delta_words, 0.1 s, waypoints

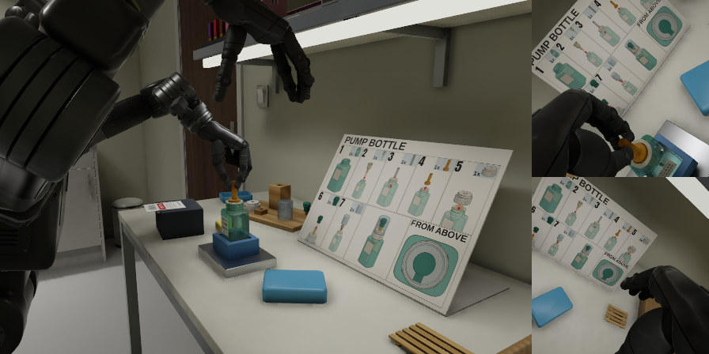R -10 -13 567, 0 100 0, 92 0 40, 96, tips 15 -12 123, 21 106 124, 4 106 125, -13 107 122, -28 104 102. L -72 169 823, 7 100 -2, -99 7 -9, 1, tips 15 -38 124, 24 -56 126, 6 -53 125, -10 -43 56, -22 -41 51. Base. Camera 347, 0 19 98, 100 1 0

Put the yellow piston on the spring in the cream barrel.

R right 0 tipaway 0 L down 6 away 1 tipaway 1 tipleft 1 close 1t502488496i498509497m500504498r500500500l501501501 B500500500
